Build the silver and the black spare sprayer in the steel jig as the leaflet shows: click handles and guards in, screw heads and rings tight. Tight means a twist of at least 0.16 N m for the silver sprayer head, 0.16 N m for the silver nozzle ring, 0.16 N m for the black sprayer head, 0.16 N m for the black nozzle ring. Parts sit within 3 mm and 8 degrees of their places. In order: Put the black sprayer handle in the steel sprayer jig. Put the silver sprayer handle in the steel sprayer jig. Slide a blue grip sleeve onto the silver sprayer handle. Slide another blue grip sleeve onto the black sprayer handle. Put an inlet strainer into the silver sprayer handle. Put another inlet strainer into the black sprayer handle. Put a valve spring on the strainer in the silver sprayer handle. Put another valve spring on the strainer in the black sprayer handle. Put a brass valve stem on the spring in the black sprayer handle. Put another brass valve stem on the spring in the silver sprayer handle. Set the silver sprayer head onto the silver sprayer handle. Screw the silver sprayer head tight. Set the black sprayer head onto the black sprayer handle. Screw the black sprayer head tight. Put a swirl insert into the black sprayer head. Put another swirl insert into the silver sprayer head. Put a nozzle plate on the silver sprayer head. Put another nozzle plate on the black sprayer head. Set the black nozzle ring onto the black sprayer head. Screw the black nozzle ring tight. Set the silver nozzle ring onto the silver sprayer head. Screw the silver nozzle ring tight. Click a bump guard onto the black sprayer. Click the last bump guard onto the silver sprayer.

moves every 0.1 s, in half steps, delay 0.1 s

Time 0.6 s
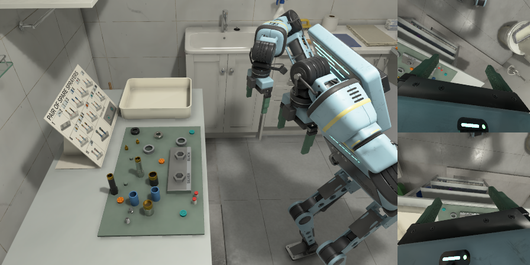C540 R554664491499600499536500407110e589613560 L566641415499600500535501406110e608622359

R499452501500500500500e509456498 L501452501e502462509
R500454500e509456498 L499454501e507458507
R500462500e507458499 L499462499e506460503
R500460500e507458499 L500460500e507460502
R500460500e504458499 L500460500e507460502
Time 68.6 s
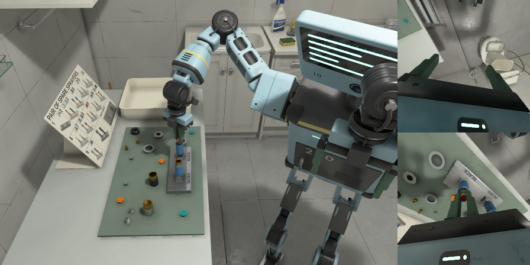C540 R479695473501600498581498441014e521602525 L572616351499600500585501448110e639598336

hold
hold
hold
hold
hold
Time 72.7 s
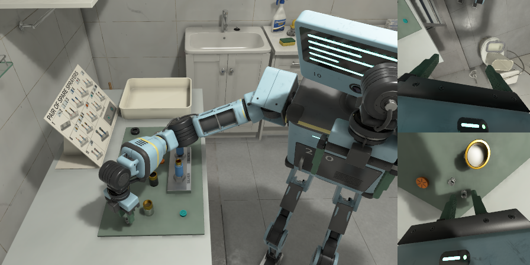C540 R436718396499600497583499444035e483673459 L572617351499600500585501448110e639598337

R500510500
R500504500
hold
R500500500500500500476
hold
hold
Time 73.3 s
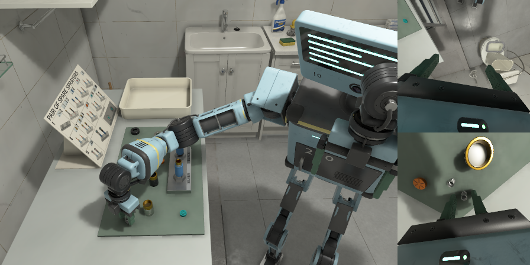C540 R436720396499600497583499444030e483674459 L572616351499600500585501448110e639598337

hold
hold
hold
R501490501500504500497
R504478504500506500500
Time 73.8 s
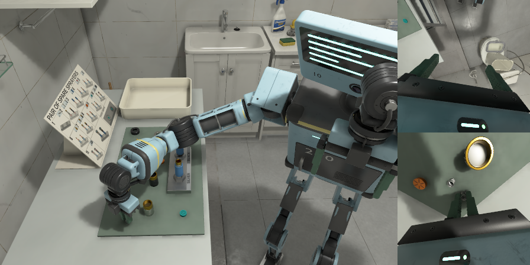C540 R436720396499600497583499444013e483674459 L572616351499600500585501448110e639598337

R507470507500508500500
R511466512500512500500
R526454525501518499500
R538440541501524499500
R549434553500528500500e492462583
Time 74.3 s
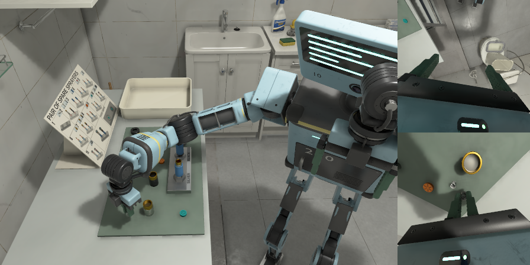C540 R439712400499600498576499436013e482672464 L572617351499600500585501448110e639598337

R557436562500530500500e493450590
R562442568501532499500e502452591
R565448568501532499500e508446588
R564454569500532497500
R565456571499530499500
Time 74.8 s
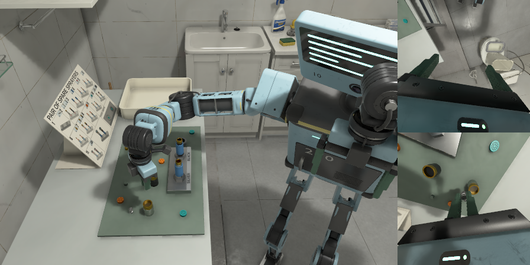C540 R455696416499600498556499417013e482660487 L572616351499600500585501448110e639598337

R565460571499530499500
R565466568500530497500e549354580
R561476563500528497500
R557486559499524499500
R543498547499520499500
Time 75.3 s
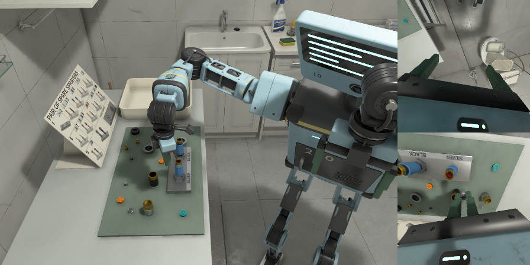C540 R471687433500600499534499406013e493627510 L572617351499600500585501448110e639598337

R530508532499514499500
R516514518501508499500
R508514509501506499500
R504510504
hold
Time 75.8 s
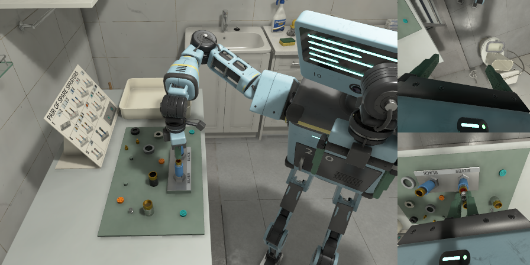C540 R480689443500600499520499402013e501617515 L572617351499600500585501448110e639598337

hold
hold
hold
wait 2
R500510500
R500518500
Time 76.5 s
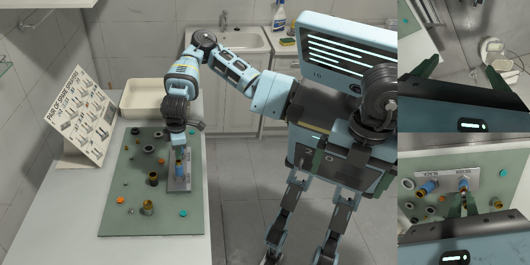C540 R480690443500600499519499402013e501617516 L572616351499600500585501448110e639598337

R499516499
R497508500499500501500
hold
R500500500
hold
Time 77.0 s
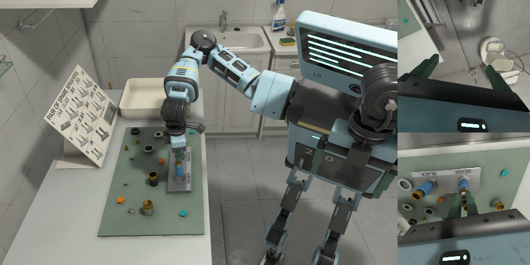C540 R480692443500600498519498402013e500617515 L572616351499600500585501448110e639598337

R501502499
R501502501
hold
R500502503
R500504500
R499502499
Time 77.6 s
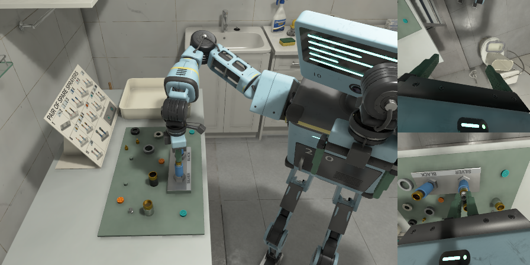C540 R480693443500600498519498402013e500617515 L572616351499600500585501448110e639598337

hold
hold
hold
R500504500
R500508500
R500510500
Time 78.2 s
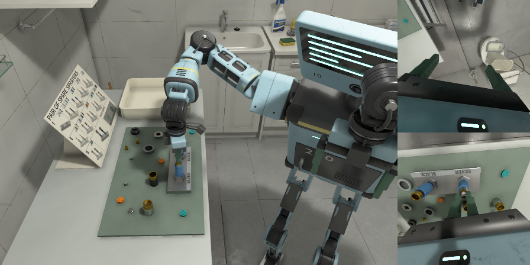C540 R480693443500600498519498402013e500617515 L572616351499600500585501448110e639598337

R500508500
hold
hold
hold
R500500500500500500522
hold
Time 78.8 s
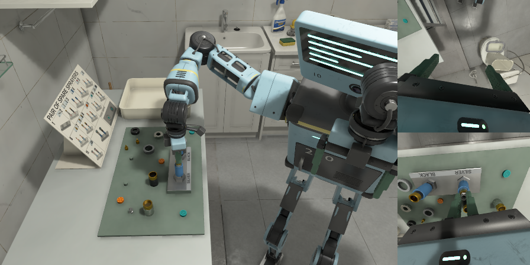C540 R480695443500600498519498402013e500618515 L572616351499600500585501448110e639598337

hold
hold
hold
hold
R499492499
R495484494
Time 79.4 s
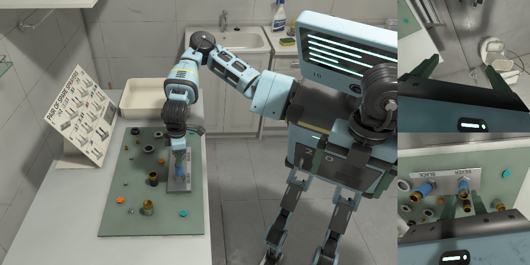C540 R480695443500600498519498402035e500618515 L572616351499600500585501448110e639598337

R482482484
R467486470
R447498454
R432510440500498500500
R426522435
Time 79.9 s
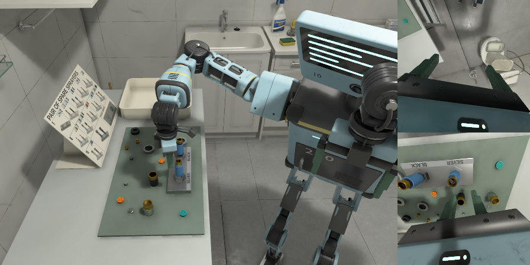C540 R471692435500600498520498402035e494624511 L572616351499600500585501448110e639598337

R425530436
R426538437e465638415
R429544438
R432546438
R436550442501498501500
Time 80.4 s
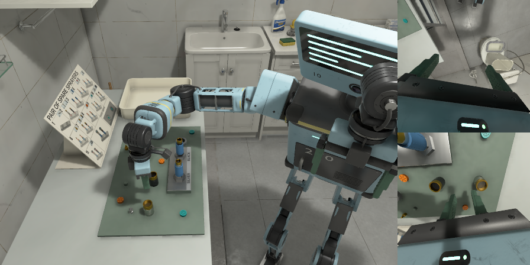C540 R451701418500600497520497402035e483658491 L572616351499600500585501448110e639598337

R444550451
R455546460
R469538475
R481528485
R488522492
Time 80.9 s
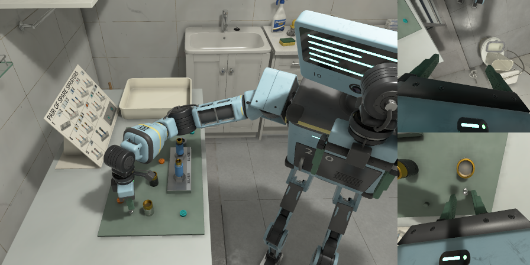C540 R439712407501600498521498402035e482669472 L572617351499600500585501448110e639598337

R493518495
R499512499
hold
hold
hold
hold
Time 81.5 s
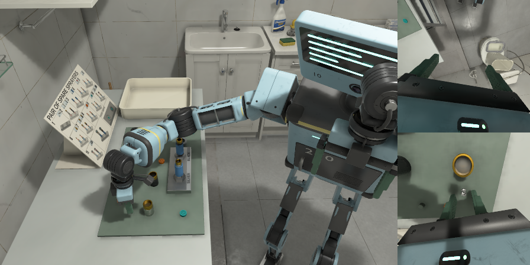C540 R437715406499600498521498402035e482671470 L572616351499600500585501448110e639598337

R500510500500498500500
R500520500
R500524500500498500500
R499520501
hold
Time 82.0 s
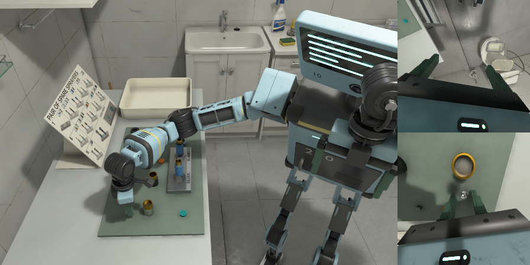C540 R437719406500600498522498402035e482672470 L572617351499600500585501448110e639598337

R500502500
R500500500500500500475
hold
hold
hold
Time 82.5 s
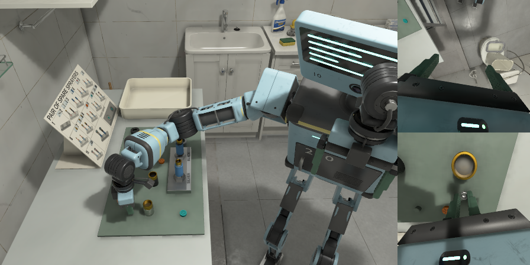C540 R437720406499600498522498402014e482672470 L572616351499600500585501448110e639598337

hold
hold
R501488501
R504478504
R507470510
R511468517
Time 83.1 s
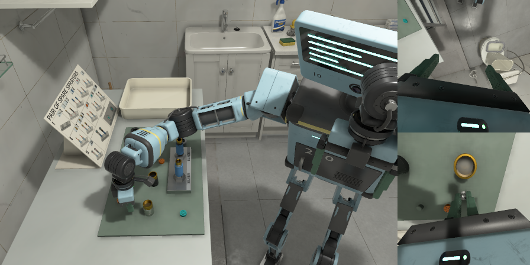C540 R438717407499600498522498402013e482672471 L572617351499600500585501448110e639598337

R521456535
R533444554
R542440570
R545442578
R545450578
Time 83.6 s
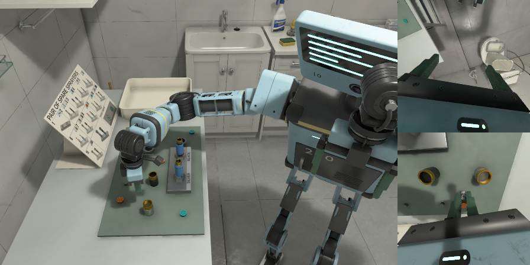C540 R445706418499600498522498402013e482663486 L572617351499600500585501448110e639598337

R546454574500498500500
R549456574e542340578
R552458580e558354569
R551464589e571380565
R553466590
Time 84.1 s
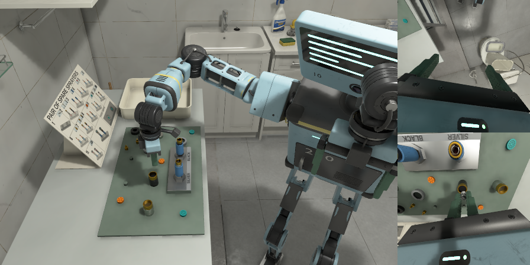C540 R459693441499600498523499403013e492628509 L572616351499600500585501448110e639598337

R554470589
R554474589
R552484583
R546492574500500497500
R533502557
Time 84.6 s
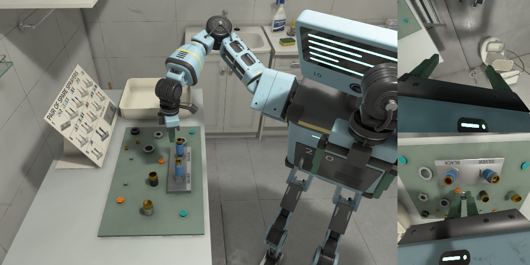C540 R473687463499600498523498403013e515607523 L572617351499600500585501448110e639598337

R522508539
R513514523
R508516512
R503510506
hold
